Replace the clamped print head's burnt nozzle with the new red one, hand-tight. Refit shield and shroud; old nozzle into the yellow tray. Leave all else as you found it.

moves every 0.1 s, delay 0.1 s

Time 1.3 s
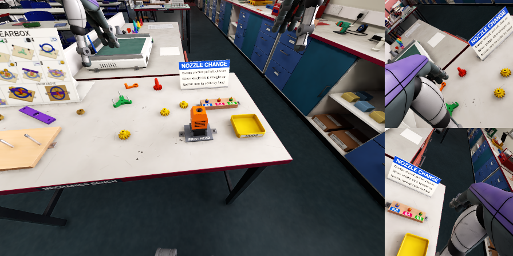C549 R548519327500600500511500599096t515488623i521606624m504606625r487607622e603503267 L447530337500600500489500401096t515512623i521394624m504394625r487393622e392522276

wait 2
Li501500500r500511501
Li502500500m501500500r500542494
Li502500500m502500500r502563467
Lr503550448
Lr502522456
Lr501502478
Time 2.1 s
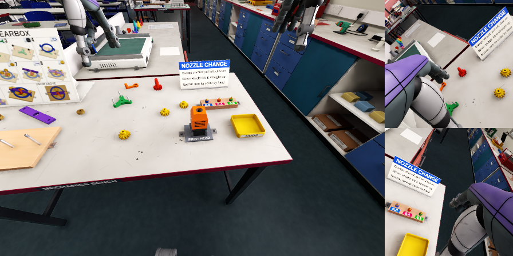C549 R548519327500600500511500599096t515488623i521606624m504606625r487607622e603503267 L447530337500600500489500401096t515512623i523394624m506394625r489457590e392522276

Lr500500492
hold
Rm500498500
Ri498500500m500481499r500489501
Ri496500500m500456485r500458494
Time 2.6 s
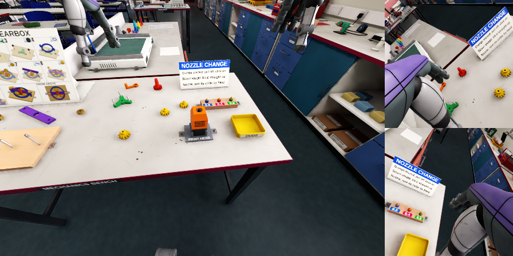C549 R548519327500600500511500599096t515488623i521606624m504606625r487607622e603503267 L447530337500600500489500401096t515512623i523394624m506394625r490460566e392522276

Ri495500500m502445462r502437467
Rm502460457r503450448
Ri498500500m502483469r502479458
Rr501496480
Rm500499494r500499493
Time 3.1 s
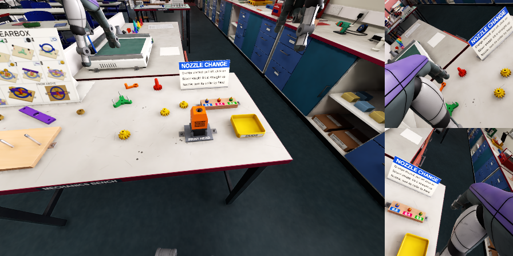C549 R548519327500600500511500599071t515488623i516604624m506544582r490540575e603503267 L447530337500600500489500401096t515512623i523394624m506394625r490460566e392522276

Ri500499500m500500496r500500495 Li501502501
R504505496501499500500t500506501i500494501r500501496 L506501499500499500500t500494501i501509501m500506500
R510513491503496500500t500511501i500489501 L516503497500498500500t500489501i500514501m500512500
R518523485504493500500t500512501i500486498 L530506495500497500500t500488501i500512500m500512500
R525533478503491500500t500511499i500486492 L542509494500496500500t500494500i500503500m500511500
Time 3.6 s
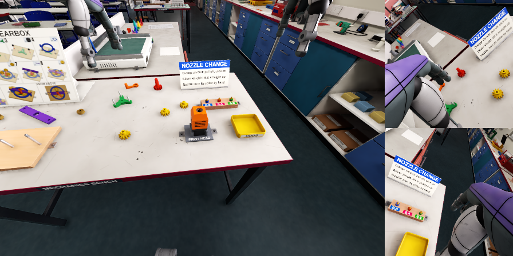C549 R550522326500600502509498600062t515494624i516598625m506544575r490540566e607506264 L450531337500600500490500400089t515506624i524404626m506400625r490460566e393522278

R529538474503490500500t500511493i500486485 L549511493500495500500t500495500i500502500m500505500
R530538474504490500500t500513485i500489486 L551512492500495500500t500494500i500503500e532492527
R525532478503491500500t501510484i500497492 L551512492500495500500t501478500i499512500m500508499r500499498e532486523
R518524484500493500500t500504491i501497496 L551513492500495500500t500495500i500501500m500503500r500500499e536481521
R510515491499496500500t500502497i500501500 L552515492500495500500t500504500m500499500e537480519
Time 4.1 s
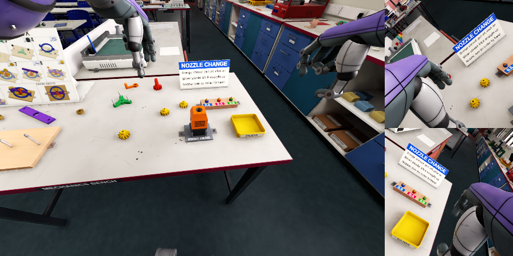C549 R564540313500600509491491599031t516514611i516577609m506544575r490540566e623521241 L475536333500600500499500400064t515492625i523413626m506411625r490460566e407519291

R504506497t500507499i501494498m500500498r500500499 L550517493500494500500r500500501e540481517
Rt500502498i500499500m500500499r500500499 L548519493500494499500e540486515
Rt500506499i501493498m500500499 L545521493500495499500e541488512
Rt501513496i502488496m500500497r500500497 L535522495500496500500e535493509
Rt500499500i500502501m500500501r500500501 L521520497500497500500
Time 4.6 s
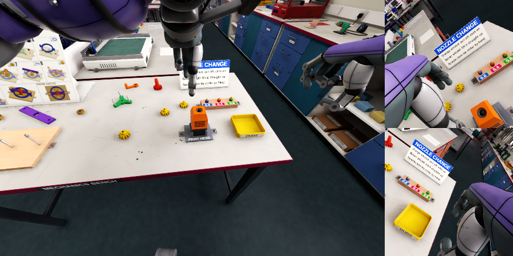C549 R567544311499600508488492599024t516519607i517574607m506544573r490540565e624523236 L502547329500600500510500400069t515495625i524411626m506411625r490460566e430509300

Ri499507502 L509514499500498499500
L503506499
hold
L500500500
hold
